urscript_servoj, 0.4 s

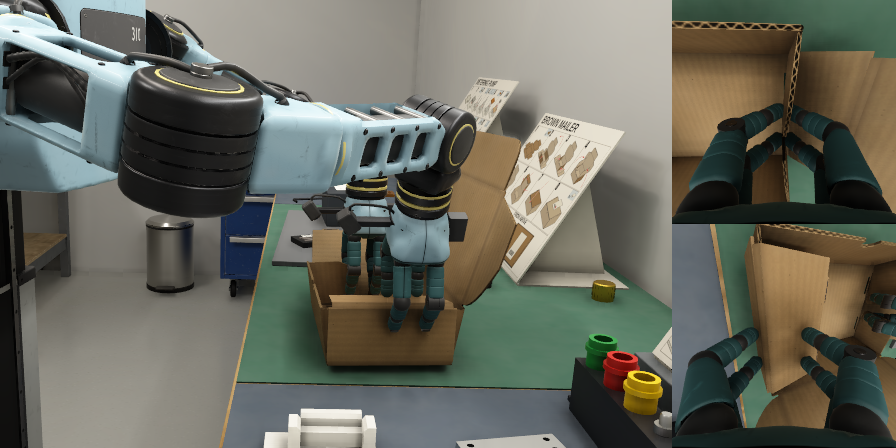R joints 75 32 -83 92 -89 75 135, 478 -40 81, -6 34 -94, -19 92 34, 44, tips 19 -34 131, 19 26 130, -19 27 130, -19 -33 131. L joints 56 46 -71 113 -114 93 164, 417 154 36, 1 0 -100, -20 98 0, 0, tips 18 7 130, 19 -6 130, -19 -7 130, -19 6 130. Torso joints 733. Base. Camera 458 -860 357, -8 97 -22, 99 9 4
servoj([1.3052, 0.5618, -1.4426, 1.5974, -1.5539, 1.3042, 2.3611]) # right
rq_move(156) # right
set_thumb([0.019, -0.034, 0.131]) # right
set_index([0.019, 0.026, 0.130]) # right
set_middle([-0.019, 0.027, 0.130]) # right
set_ring([-0.019, -0.033, 0.131]) # right
servoj([0.9857, 0.7973, -1.2369, 1.9688, -1.9845, 1.6207, 2.8647]) # left
rq_move(255) # left
set_thumb([0.018, 0.007, 0.130]) # left
set_index([0.019, -0.006, 0.130]) # left
set_middle([-0.019, -0.007, 0.130]) # left
set_ring([-0.019, 0.006, 0.130]) # left
set_torso([0.733])
set_base([0.000, 0.000, 0.0000])

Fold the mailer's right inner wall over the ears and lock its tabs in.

servoj([1.3441, 0.4934, -1.5047, 1.5607, -1.6326, 1.3652, 2.4204]) # right
rq_move(206) # right
set_thumb([0.019, -0.023, 0.129]) # right
set_index([0.019, 0.015, 0.129]) # right
set_middle([-0.019, 0.016, 0.129]) # right
set_ring([-0.019, -0.020, 0.129]) # right
servoj([0.9767, 0.7977, -1.2446, 1.9575, -1.9923, 1.6090, 2.8571]) # left
set_thumb([0.019, -0.008, 0.123]) # left
set_index([0.018, 0.018, 0.116]) # left
set_middle([-0.020, 0.016, 0.116]) # left
set_ring([-0.020, -0.018, 0.116]) # left
set_base([0.000, 0.000, -0.0001])
